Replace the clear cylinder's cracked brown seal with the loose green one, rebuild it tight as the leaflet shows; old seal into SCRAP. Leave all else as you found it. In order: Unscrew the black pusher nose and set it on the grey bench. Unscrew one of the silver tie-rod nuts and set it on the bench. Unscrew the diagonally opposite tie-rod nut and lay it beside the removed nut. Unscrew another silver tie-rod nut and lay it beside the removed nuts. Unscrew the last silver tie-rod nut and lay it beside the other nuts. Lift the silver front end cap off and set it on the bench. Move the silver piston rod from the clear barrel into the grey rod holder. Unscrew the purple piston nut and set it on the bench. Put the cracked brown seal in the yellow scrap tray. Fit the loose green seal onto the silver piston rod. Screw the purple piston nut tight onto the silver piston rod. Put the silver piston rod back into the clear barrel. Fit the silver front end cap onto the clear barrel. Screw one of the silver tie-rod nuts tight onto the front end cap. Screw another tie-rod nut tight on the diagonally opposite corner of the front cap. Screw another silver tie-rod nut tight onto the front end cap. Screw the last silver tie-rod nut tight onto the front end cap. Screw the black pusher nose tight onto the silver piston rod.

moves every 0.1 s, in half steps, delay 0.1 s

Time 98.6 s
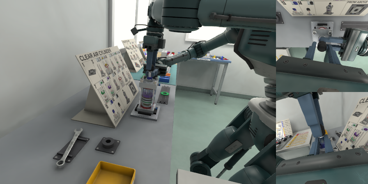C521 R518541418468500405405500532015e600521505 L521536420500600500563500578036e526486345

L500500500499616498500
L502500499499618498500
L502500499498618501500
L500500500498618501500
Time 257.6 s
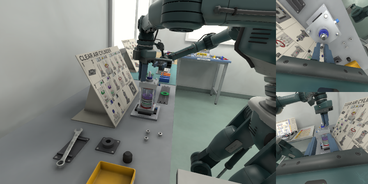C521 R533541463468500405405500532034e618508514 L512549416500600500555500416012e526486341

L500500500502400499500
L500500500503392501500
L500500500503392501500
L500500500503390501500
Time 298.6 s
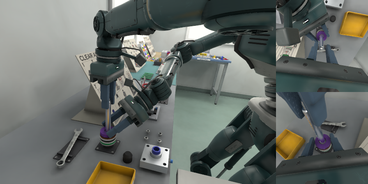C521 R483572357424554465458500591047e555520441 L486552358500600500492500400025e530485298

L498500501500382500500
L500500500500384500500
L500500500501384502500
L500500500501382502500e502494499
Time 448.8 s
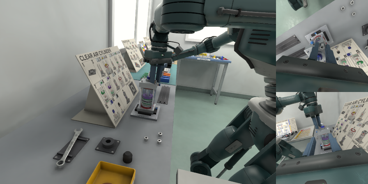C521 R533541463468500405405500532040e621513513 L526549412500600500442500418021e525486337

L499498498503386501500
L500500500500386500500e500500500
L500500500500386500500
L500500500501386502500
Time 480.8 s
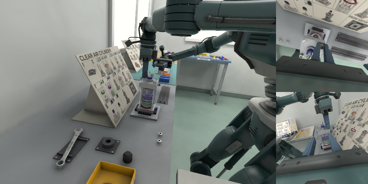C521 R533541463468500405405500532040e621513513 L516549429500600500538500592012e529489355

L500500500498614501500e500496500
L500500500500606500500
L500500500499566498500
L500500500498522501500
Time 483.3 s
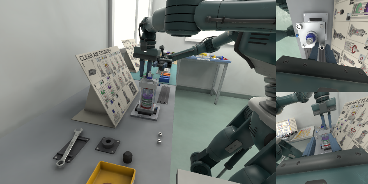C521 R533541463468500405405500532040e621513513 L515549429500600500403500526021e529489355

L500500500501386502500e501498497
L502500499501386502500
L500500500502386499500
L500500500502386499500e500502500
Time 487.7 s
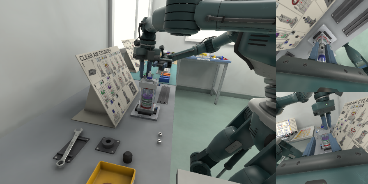C521 R533541463468500405405500532040e621513513 L515549429500600500594500535021e529488355

L500500500500408500500
L500500500501390502500
L500500500501386502500e500500500
L500500500503386501500
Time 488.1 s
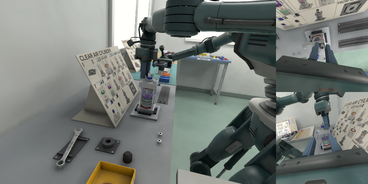C521 R533541463468500405405500532040e621513513 L515549429500600500543500590021e529489355

L500500500503384501500e499494498
L500500500502386499500
L500500500500386500500
L500502500500386500500
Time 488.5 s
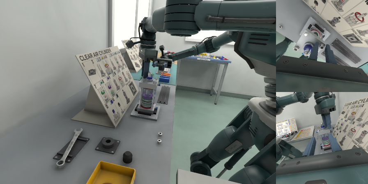C521 R533541463468500405405500532040e621513513 L515549429500600500458500591021e529489355

L500500500501386502500e500496500
L500498500501386502500
L500498500503386501500
L500500500502386499500
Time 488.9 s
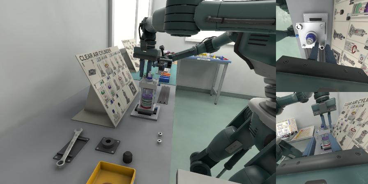C521 R533541463468500405405500532040e621513513 L515549429500600500403500526021e529489355

L500502500502386499500e500498504
L500500500501386502500
L500500500501386502500
L500500500502386499500e500504500
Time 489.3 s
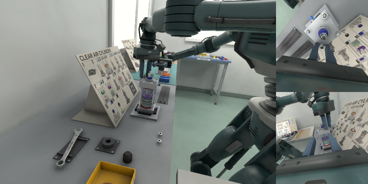C521 R533541463468500405405500532040e621513513 L515549429500600500425500434021e529489355

L500500500502386499500
L500500500501386502500e500498500
L500500500501386502500
L500500500503386501500
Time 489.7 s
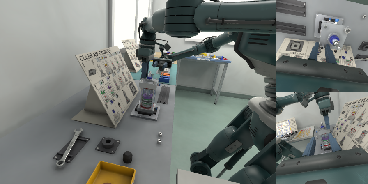C521 R533541463468500405405500532040e621513513 L515549429500600500491500400021e529490355

L500500500503384501500e499498498
L500500500500386500500
L500500500500394500500
L500500500503434501500
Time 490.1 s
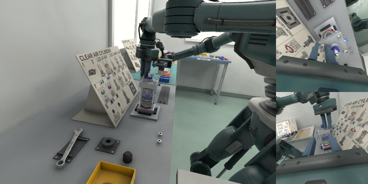C521 R533541463468500405405500532040e621513513 L515549430500600500569500428021e529490356

hold
L500500500500498500500
hold
L500500500500500500479
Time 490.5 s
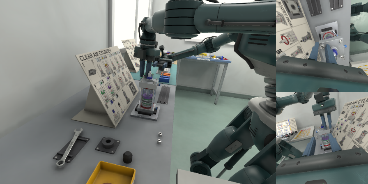C521 R533541463468500405405500532040e621513513 L515549429500600500576500435021e529490355

hold
L500500500
hold
L500500500500508500500
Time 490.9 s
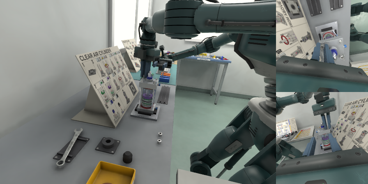C521 R533541463468500405405500532040e621513513 L515549429500600500576500435012e529490355

L500500500499548498500e500494504
L500500500497592499500
L500500500498610501500
L500500500499614498500
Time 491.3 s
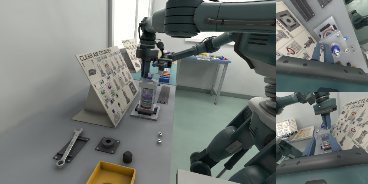C521 R533541463468500405405500532040e621513513 L515549429500600500528500404012e529490355

L500502500497614499500e501496502
L500502500497614499500
L500502500497614499500
L500502500497614499500e501496502
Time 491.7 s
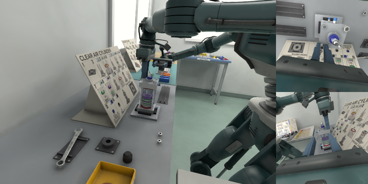C521 R533541463468500405405500532040e621513513 L515549429500600500445500417012e529490355

L500502500497614499500
L500502500497614499500
L500500500497614499500
L500500500497614499500e501494502
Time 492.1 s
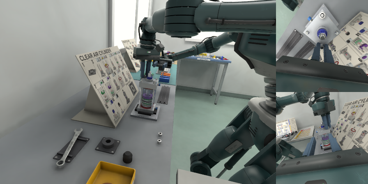C521 R533541463468500405405500532040e621513513 L515549430500600500400500500012e529490355

L500500500497614499500
L500502500497614499500
L500500500500614500500
L500500500500614500500e499498498
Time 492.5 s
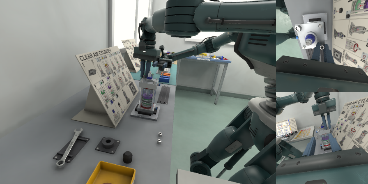C521 R533541463468500405405500532040e621513513 L516549429500600500428500569012e529490355

L500502500499614498500
L500502500497614499500
L500502500497614499500e501496502
L500502500499616498500
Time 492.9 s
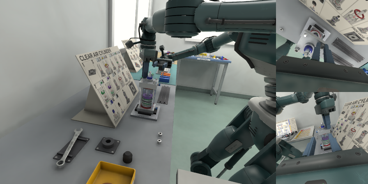C521 R533541463468500405405500532040e621513513 L516549429500600500506500600012e529489355

L500502500499614498500
L500502500497614499500e501496502
L500502500497614499500
L500502500497608499510
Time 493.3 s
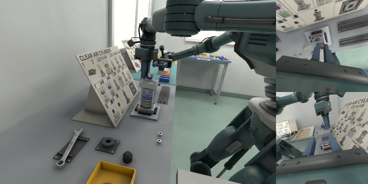C521 R533541463468500405405500532040e621513513 L515549429500600500586500551012e529489355

L500500500500566500509
L500500500500522500500
hold
L500500500500492500500
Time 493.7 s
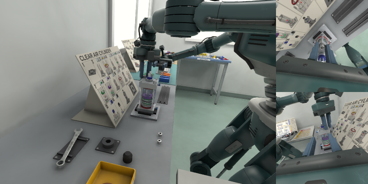C521 R533541463468500405405500532040e621513513 L516549429500600500594500533021e529489355

L500500500500450500500
L500500500500408500500e501496502
L501500502501390502500
L501500502501386502500
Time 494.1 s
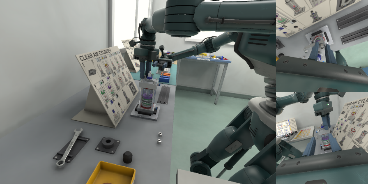C521 R533541463468500405405500532040e621513513 L516549430500600500552500585021e529489356

L500500500503386501500e499500498
L499500498503386501500
L500500500500386500500
L500500500500386500500e501496502
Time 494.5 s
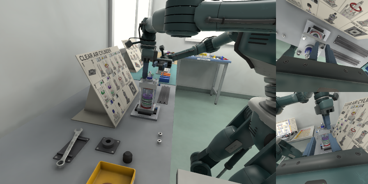C521 R533541463468500405405500532040e621513513 L516549430500600500468500595021e529490355

L500500500501386502500
L500500500501386502500
L500500500502386499500e500502500
L500500500502386499500
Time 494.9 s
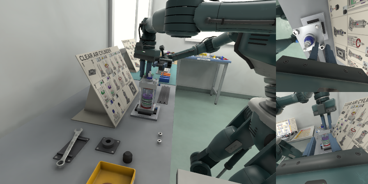C521 R533541463468500405405500532040e621513513 L516549430500600500411500546021e529489355

L500500500501386502500
L500500500501386502500e500496500
L500500500500386500500
L500500500500386500500
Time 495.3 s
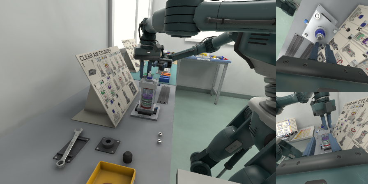C521 R533541463468500405405500532040e621513513 L515549429500600500408500462021e529489356

L500500500501386502500e500500500
L500500500501386502500
L500500500503386501500
L500500500503386501500e499500498
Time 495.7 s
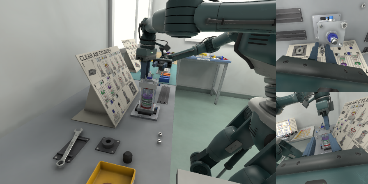C521 R533541463468500405405500532040e621513513 L515549430500600500480500402021e529490356

L500500500501386502500
L500500500501386502500
L500502500502386499500e500500496
L500500500502394499479
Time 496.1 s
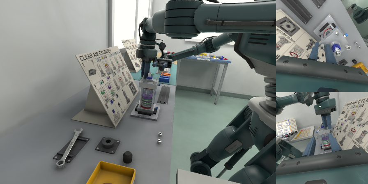C521 R533541463468500405405500532040e621513513 L516549430501600500554500416021e529490355

L500500500501434502500
hold
L500500500500496500500
L500500500500508500500
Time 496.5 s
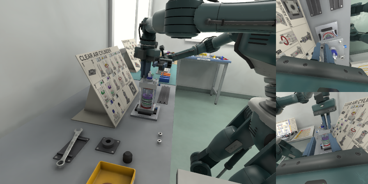C521 R533541463468500405405500532040e621513513 L516549430500600500576500435012e529490355

L500500500500550500500
L500500500499592498500
L500500500497610499500e501496502
L500500500497614499500
